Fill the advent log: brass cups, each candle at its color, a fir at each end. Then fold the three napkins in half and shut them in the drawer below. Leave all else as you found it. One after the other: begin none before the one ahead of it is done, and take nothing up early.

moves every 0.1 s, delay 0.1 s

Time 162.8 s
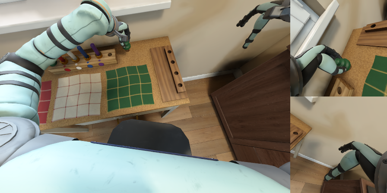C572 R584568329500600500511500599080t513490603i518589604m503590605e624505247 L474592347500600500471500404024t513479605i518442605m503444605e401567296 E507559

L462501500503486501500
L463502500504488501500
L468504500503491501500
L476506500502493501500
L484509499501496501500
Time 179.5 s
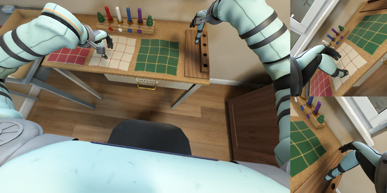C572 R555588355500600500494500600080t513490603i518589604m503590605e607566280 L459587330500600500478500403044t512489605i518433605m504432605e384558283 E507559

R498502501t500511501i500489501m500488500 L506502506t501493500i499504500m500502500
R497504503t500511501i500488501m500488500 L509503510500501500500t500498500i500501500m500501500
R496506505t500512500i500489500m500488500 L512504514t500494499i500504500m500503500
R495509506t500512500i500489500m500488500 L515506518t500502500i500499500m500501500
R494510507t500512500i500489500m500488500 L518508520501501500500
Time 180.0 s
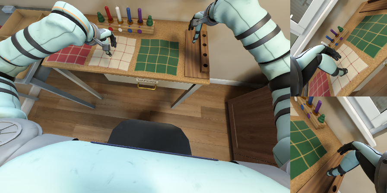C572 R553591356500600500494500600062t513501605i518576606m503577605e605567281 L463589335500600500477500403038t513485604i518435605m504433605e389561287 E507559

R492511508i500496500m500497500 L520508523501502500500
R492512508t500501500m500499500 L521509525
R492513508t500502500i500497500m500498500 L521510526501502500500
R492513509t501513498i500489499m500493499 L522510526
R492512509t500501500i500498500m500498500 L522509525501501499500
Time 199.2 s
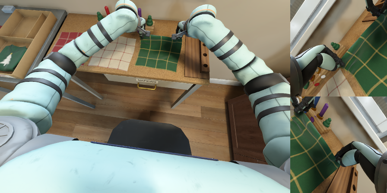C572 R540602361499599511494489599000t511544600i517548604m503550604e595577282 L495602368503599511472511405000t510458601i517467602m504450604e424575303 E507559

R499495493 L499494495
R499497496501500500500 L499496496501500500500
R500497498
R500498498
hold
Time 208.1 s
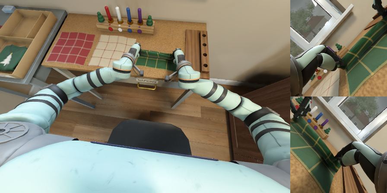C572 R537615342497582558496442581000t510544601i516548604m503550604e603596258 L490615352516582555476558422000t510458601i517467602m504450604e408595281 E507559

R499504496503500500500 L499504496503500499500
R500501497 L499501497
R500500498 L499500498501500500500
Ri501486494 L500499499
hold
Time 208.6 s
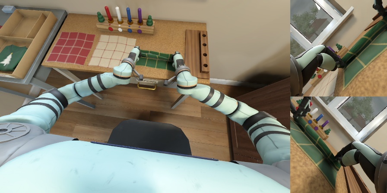C572 R536617340497579561495438579000t510544601i516548604m503551604e602598255 L490617350518579559477562425000t510458601i517467602m504450604e407597278 E507559

hold
Rt505516491
hold
Rt505514492i500487494 Lt505486493i498509494m500507497
Rt503502498i500495497m500499499 Lt504498498i500498500m500502499
R500498498t502485503i500506501m500505501 Lt503514503i502484504m499495501
Rt501477503i499511501m500508501 L500498498t503522504i502476504m499491501
Rt502475503i499512501m500508501 Lt504524504m500491501
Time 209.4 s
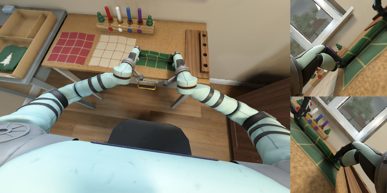C572 R536617340497579561495439579000t511542601i518548604m504552604e602598255 L490617350518579559477562425000t510459600i517464603m504449604e408597278 E507559

Rt501485502m500505501 Lt503516503i500485501m500495500
Rt500494500i500503500
Rt500499500 Lt500501500i499497500
Rt500501500
hold
hold
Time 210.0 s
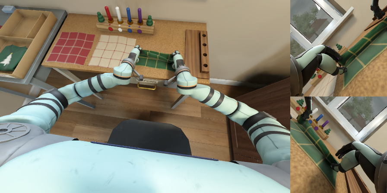C572 R536617340497579561495439579027t513520604i518559605m504559606e603598255 L490617350518579559477562425027t513480604i518441606m503441605e408597277 E507559

R500498499
R500497498 L499498498
R500497497 L499497497
R500498496 L500497496
R500498497 L500497497
R499497497 L500497497
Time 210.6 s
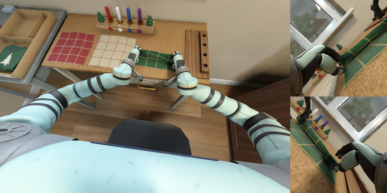C572 R536617339497579561495439579027t513520604i518559605m504559606e603598255 L490617349518579559477562425027t513480604i518441606m503441605e407597277 E507559

hold
R500498498 L499498498
hold
hold
R500498499
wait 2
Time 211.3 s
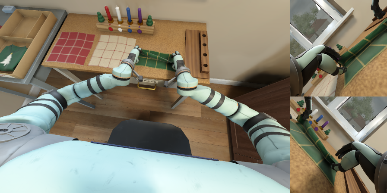C572 R536616339497579561495439579027t513520604i518559605m504559606e603599254 L490616348518579559477562425027t513480604i518441606m503441605e407597277 E507559

R500497500498500500500t500498500i500502500m500502499 L500497500497500501500t499502500i500498500m500498500
R500496501494500500500t500492500i500508500m500507499 L501496501494500502500t499507500i500493500m500493500
R500495503491500500500t500489500i500511500m500510500e501491513 L502494503492500502500t500511500i500489500m500489500
R500493504488500499500 L501493504489500503500t500509500
R500492504486500499500 L501492505486500504500e505486520
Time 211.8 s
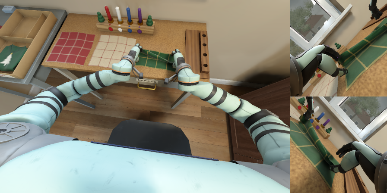C572 R536615340497585553495447585042t513512604i518567605m504567605e603597257 L490615349515585551476553419042t513487604i518434606m503433605e408595279 E507559

R500492504485500499500i500501500 L502492505485500505500e508485522
R500493505484500499500 L503493505485500505500e510485521
R500494505484499499500 L503494505485501505500
R500494506484499499500 L502494505484501505500
R500495506484499499500 L502495505484501505500
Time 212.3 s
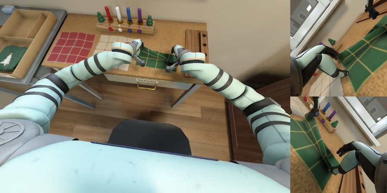C572 R536613342499597525493475596048t513509604i518570605m504569605e601591267 L491613351507597524471525408048t513491604i518430606m503430605e412588290 E507559

R499496505484499499500 L502496505485501505500
R499496505484499499500 L502496505485501505500
R499496506484499499500 L502496505485501505500
R499496505484499499500 L503496505485501505500
R500495504487499500500 L502496504487500504500
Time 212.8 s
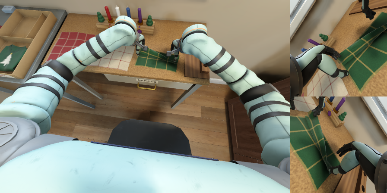C572 R536612344501600494491506599048t513509604i518570605m504569605e595584277 L492612354498600495468494405049t513491604i518430606m503430605e419580299 E507559

R500496503490499500500 L502496502491500503500
R499497501493500499500 L501497501494501502500
R500498500496500499500 L501498500496501501500
R500498500 L500498500
hold
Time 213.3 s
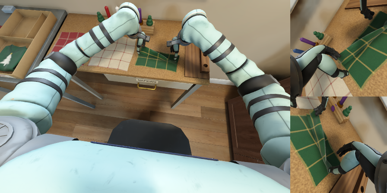C572 R536611345502598479490521597048t513509604i518570605m504569605e592579283 L492611355493598480468479408049t513491604i518430606m503430605e425575303 E507559

hold
hold
R501500498 L499499498
R501502498 L499499496
R501504497 L499499495
R501506496 L498498495
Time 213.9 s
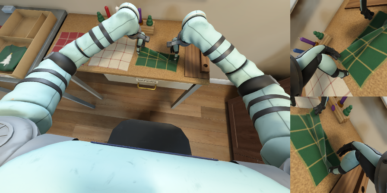C572 R536612345502598479491521597048t513509604i518570605m504569605e592580282 L492611354493598481468480407049t513491604i518430606m503430605e424575303 E507559

R502507496 L498498494
R502508496 L498499493
R501507496 L498499494
R501505496 L498498496
R501503497 L499498497
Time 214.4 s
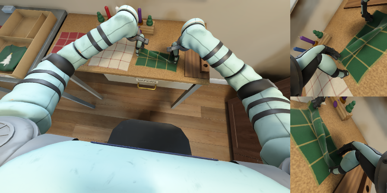C572 R537617343502598479491521597048t513509604i518570605m504569605e593582280 L491611352493598481468480407049t513491604i518430606m503430605e422576302 E507559

L499498497
hold
R500499499
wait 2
R499498497 L500499498
R499498495 L499499496
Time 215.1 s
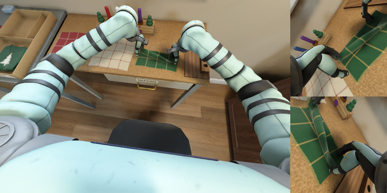C572 R537618343502598479491521597048t513509604i518570605m504569605e593583280 L491611351493598481468480407049t513491604i518430606m503430605e421576302 E507559

R499499494 L499500494
R499499492 L498500493
R499498491 L498500493
R498498490 L498501492
R498498490 L498501492
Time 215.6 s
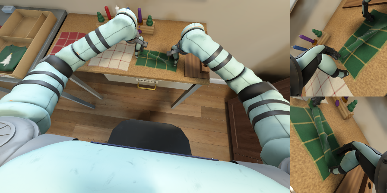C572 R537618340502598480491521597048t513509604i518570605m504569605e594584278 L490612348493598481468480407049t513491604i518430606m503430605e420577301 E507559

R498498490 L498500492
R498499490 L498500492
R499499490 L498501491
R499498490 L498501491
R498498491 L498500492
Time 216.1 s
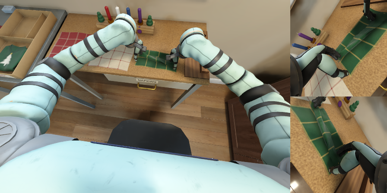C572 R536618335502598480490521597048t513509604i518570605m504569605e596585277 L489613344493598481468480407049t513491604i518430606m503430605e417578300 E507559

R498498491 L498501493
R498499490 L498502492
R498499490 L498502492
R499499490 L498502492
R499499490 L498502492
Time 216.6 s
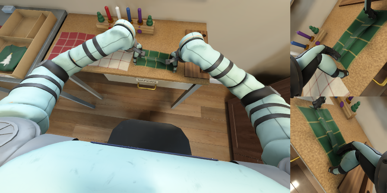C572 R535618330502598480491520597048t513509604i518570605m504569605e597585275 L488615340493598481468480407049t513491604i518430606m503430605e415579298 E507559

R498498490 L499502493
R498498492 L499502494
R499499493 L499501495
L499500496
R500498497 L499499497
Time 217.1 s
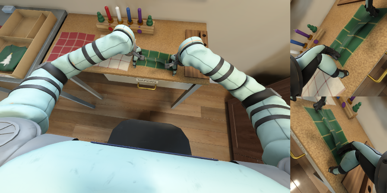C572 R534618325502598480490520597048t513509604i518570605m504569605e598586274 L487617337493598481468480407049t513491604i518430606m503430605e414580296 E507559

hold
hold
hold
Li500511500m500489500
Li500510500
Li500510500
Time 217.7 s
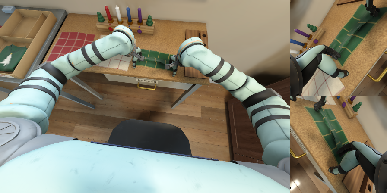C572 R534618325502598479491521597048t513509604i518570605m504569605e598586274 L487617337493598481468479407049t513491604i518435606m503425605e413580296 E507559

Li500508500
hold
hold
hold
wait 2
R500496499 L500496499
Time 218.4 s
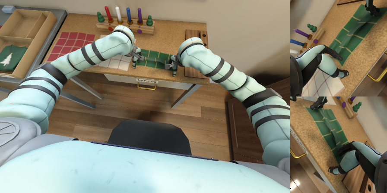C572 R534618325502598479491521597048t513509604i518570605m504569605e598586274 L487617337493598481468479407047t513491604i518445606m503419605e413580296 E507559

R500494499 L500494499
R500491499 L500491499
R500488499 L500489499
R500487499 L500487499
R500487499 L500486499
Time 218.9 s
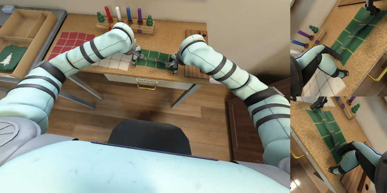C572 R534615325502598480491521597048t513509604i518570605m504569605e598584275 L487614337493598481468480407047t513491604i518445606m503419605e413579297 E507559

R500488499 L500487499
R499490499 L500490499
R499493499 L500493499
R500495499 L500495499
hold
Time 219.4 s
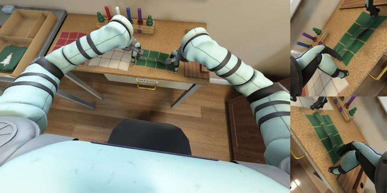C572 R534610325502598480491521597048t513509604i518570605m504569605e599581277 L487609337493598481468480407047t513491604i518445606m503419605e413575299 E507559

hold
R500498499
hold
Rt500504500i500497500m500497500 Lt500497500i500490499m500503500
R501499503501501500500i500498500m500499500 L502499502501500500500t500495500m500509500
R502499507502501500500t501513499i500492500m500496499 L503499506502500499500i500491500m500512500
R503499511504502500500t500501500i500499500m500499500 L505500510504500499500m500512500
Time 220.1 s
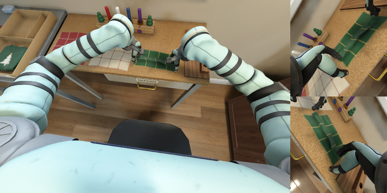C572 R534609326502598480491520598043t513512604i518568605m504568605e599581277 L487608338494598482468480407045t513488604i518437605m503424605e414575299 E507559

R505500515505503500500t500509499i500493499m500496499 L506501514505500499500t500497500i500501500m500499500
R505500518506503501500t499497500i500501500m500499500 L507501516505500498500t501490499i499507499m500499500
R505500520507503501500m500499500 L507501518506500498500t500500501i499500500m500504500
R506500520507503500500 L508501518507501498500t500496500i500502500m500505500
R506500520506503500500 L508501518507501497500t499505500i500496500m500505500
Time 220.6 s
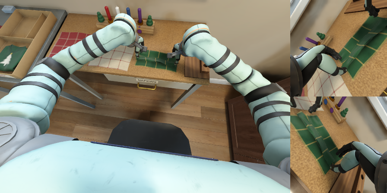C572 R537610337500600490497510599037t512515604i518565605m504565605e598582277 L491610347496599491467490406035t513483605i517438605m503431605e417577300 E507559

R505501519506503500500 L507503517506501497500m500502500
R505504517506502500500 L506505515505500498500
R503509513504501500500 L504510510504500499500
R502513508503501500500 L503514506
R501514504 L501514504
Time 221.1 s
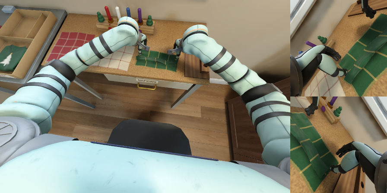C572 R539614347500600499500501600038t512514604i518565605m504565605e596583277 L495614356500600499466499406039t512486604i517435605m503435605e421580300 E507559

R500512502 L500512501
R500508500 L500508500
R500504499 L500503499
R500501499 L500500499
R500500499
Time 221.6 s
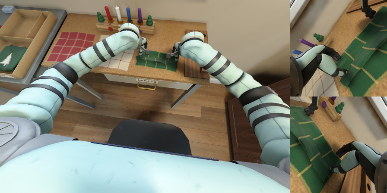C572 R539619348500600500501500600038t512514604i518565605m504565605e595586276 L495620357500600500466500406039t512487604i517435605m503435605e422583298 E507559

hold
hold
L500499499
R500499499 L500500499
R500501499 L500500499
R500502499 L500501499
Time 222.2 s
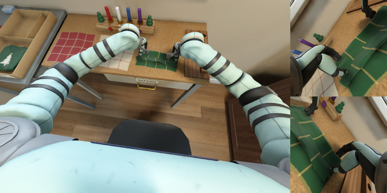C572 R539620348500600500501500600038t512514604i518565605m504565605e595586275 L495620357500600500466500406039t512487604i517435605m503435605e422583298 E507559

R500502499 L499501499
R500502499 L499501499
R500503499 L500502499
R500503499t501499501 L500502499
Rt501499501 L500503499
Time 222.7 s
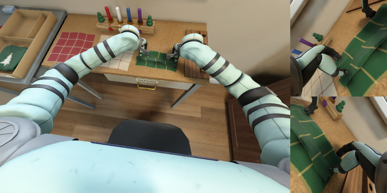C572 R540621348500600500501500600038t512514604i518565605m504565605e595587276 L495621357500600500466500406039t512486604i517435605m503434605e422583298 E507559

L500503500m500501500
hold
Rt501498501 Lt501500500
Lt501500501
Li501500501
hold
Rt501502500i500498500m500498500 Lt501498500i500502500m500503500
Rt501505500i500495500m500495500 L500502499t500495500i500506500m500505500
R500503499
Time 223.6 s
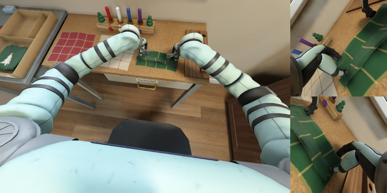C571 R540621349500600500501500600038t512515605i518565605m504565605e595587276 L495621358500600500466500406039t512486605i518435606m503435605e423583299 E507559

Rt501505500i500495500m500496500 Li500506500m500505500
R500502500t501505500i500496500m500496500 Lt501495500i500507500m500505500
Rt501506499i500496500m500496500 Lt501494500i500507500m500505500
Rt501502499i500496500m500496500 Li500505499m500505500
Ri500496500m500496500 L499502499t501493500i500502499m500505500
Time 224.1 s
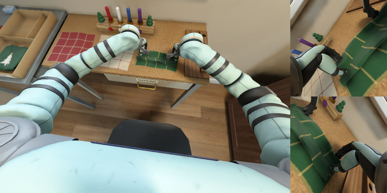C571 R539621348500600500501500600030t512516605i518558605m504558605e595587276 L495621358500600500466500406030t512484605i518440606m503443605e423583299 E507559

Rt501501500i500496500m500496500 Li500502499m500505500
Rt501501500i500495500m500496500 Lt500493500m500505500
R500503500i500495500m500496500 Lt500498499m500505500
Ri500495500m500496500 L500502500501500500500m500505500
Rt501501500i500495500m500496500 Lm500505500
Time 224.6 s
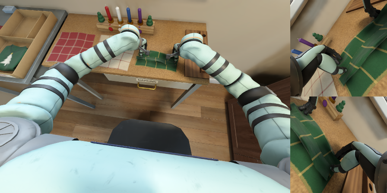C571 R539621349500600500501500600024t512515604i518552605m504553605e595587276 L495621358500600500466499406023t513481605i518442605m503450605e422583299 E507559

Ri500494500m500495500 Lm500505500
Ri500493499m500495500 L500502500t500498500m500505500
R500503498i500498499m500495500 Lm500506500
R500503498m500495500 Lm500506500
Rm500495500 L499503499m500506500
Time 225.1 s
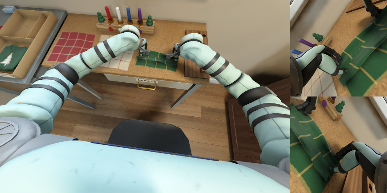C571 R539621349500600501501499600020t512515604i518549606m504546605e595587276 L495621358500600500466500406020t512482605i518443605m503456606e422583299 E507559

Rm500495500 Lt501488498i500506499m500503498
Rt500507500i500496499m500498499 Lt502477494i499513497m501505496
Rt501518497i499490497m500495497 Lt503469489i499518494m501508494
Rt502527493i499484494m500492495 L500502500m501507496
Rt503529490i499484492m500491495 Lt502483493m500507497
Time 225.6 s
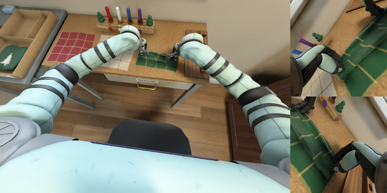C572 R539621348500600500501500600013t512518604i518545605m504543605e595587276 L495621357500600500466500406000t513468602i517454603m504462603e422584298 E507559

Ri499488494m501492497 L500501500m500508497
Rt502515494i499490495 Lt502483493i500508497
R500501499t503515494i499489495m501495499 L500502499i500509496m500508496
R500502499i499488495m501495498 Lt501482492i500510496
R500503499t504517493i499487494m501494498 L499503499
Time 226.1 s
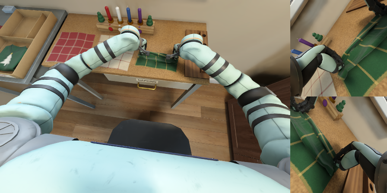C572 R539621348500600500501500600000t511533601i517538602m503535602e595587276 L495621358500600501466501406000t514466602i517455603m504463604e422584298 E507559

L499503499t501481491
Ri499487493 Li499511495
R500499500t504519492i498486493 L500499500
hold
Ri498485492
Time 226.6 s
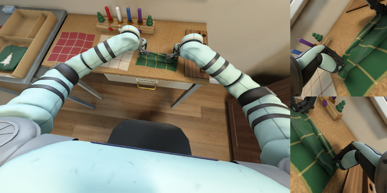C572 R539621348500600500501500600000t512534602i517537604m504534603e595587276 L495621358500600500466500406000t514466602i517455603m504464604e422583298 E507559

Rt504520491i497485491
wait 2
R500497499 L500497499
R500495499 L500495499
R500492499 L500492499
R500489499 L499489499
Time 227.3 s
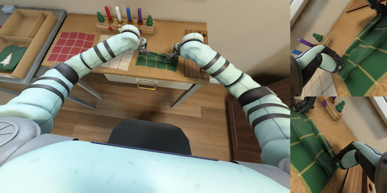C572 R539620348500600500501500600000t512534602i518537604m504534604e595586275 L495620357500600500466500406000t514466602i517455603m504464604e422583298 E507559

R500487499 L499486499
R500486499 L500486499
R499488499 L501488499
R500490499 L500490499
R500493499i498488493m500499497 L500493499
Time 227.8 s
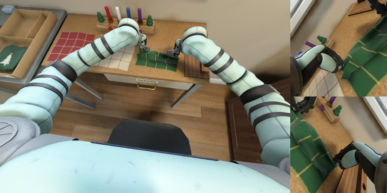C572 R539614348500600500501500600000t512534602i518537603m504534604e596584277 L495614357500600500466500406000t514466602i517455603m504464604e422581299 E507559

R500496499t503513495i498492496m500501498 L500496499
R500497499t501504499i500498499m500503500 L500497499
Rt501495501i500502501m500505502
Rt500495501i500502501m499504502
hold
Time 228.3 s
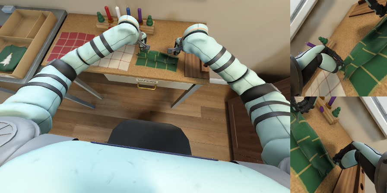C572 R539613348500600500501500600000t512534602i519540605m504538604e596584277 L495613357500600500466500406000t514466602i517455603m504464604e422580300 E507559

R500499499500501500500
R499499499500502500500t500497501i500503501m500504501
R499500500500504500500t500494501i501512502m500510501
R499500501500506500500t501492501i500514501m500514501
R499500501501508500500i500514501m501512500
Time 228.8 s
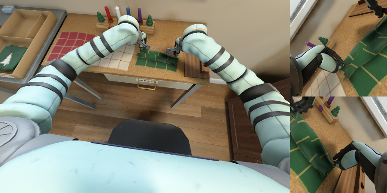C572 R539613348500600500504500600002t512529603i519544606m503545606e595584278 L495613357500600500466500406000t514466602i517455603m504464604e422580300 E507559

R499500500501508500500i499510499m501507499
R499500500500507500500i499504498
R499500500500505500500
R499499499500503500500
R500499499
